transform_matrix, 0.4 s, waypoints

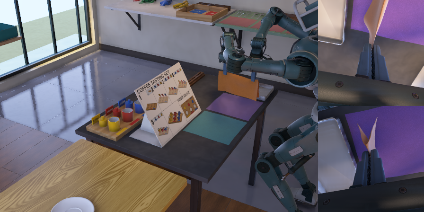R 312 105 160, 0 -1 -100, -1 100 -1, 2. L 482 99 161, -1 1 -100, -1 100 1, 2. Base. Camera -268 2000 1007, 47 -74 -47, -84 -54 0
right matrix: -1.000 -0.014 0.001 0.312 -0.014 1.000 -0.008 0.105 -0.001 -0.008 -1.000 0.160; gripper: 0.002
left matrix: -1.000 -0.008 -0.015 0.482 -0.008 1.000 0.012 0.099 0.015 0.012 -1.000 0.161; gripper: 0.002
base: 0.000 0.000 0.000

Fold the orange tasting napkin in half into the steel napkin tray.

right matrix: -1.000 -0.014 0.001 0.312 -0.014 1.000 -0.008 0.106 -0.001 -0.008 -1.000 0.160; gripper: 0.005
left matrix: -1.000 -0.008 -0.015 0.482 -0.008 1.000 0.011 0.100 0.015 0.011 -1.000 0.161; gripper: 0.005
base: 0.000 -0.011 0.000
